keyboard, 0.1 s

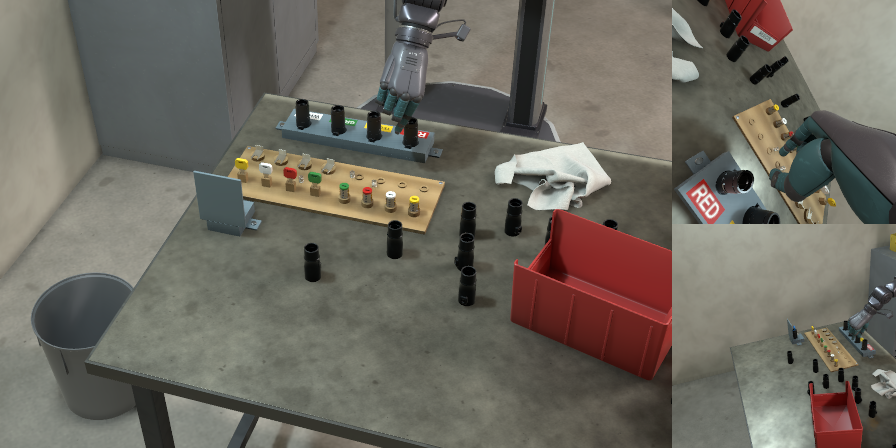R 83 1102 1535, -26 96 2, -8 0 -100, 7, tips 15 29 122, 15 66 123, 6 36 87, -9 31 78, -18 32 70. Base. Camera 1192, -2 66 75, 100 3 0

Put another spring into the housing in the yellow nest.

> a7 f8 s11 q4
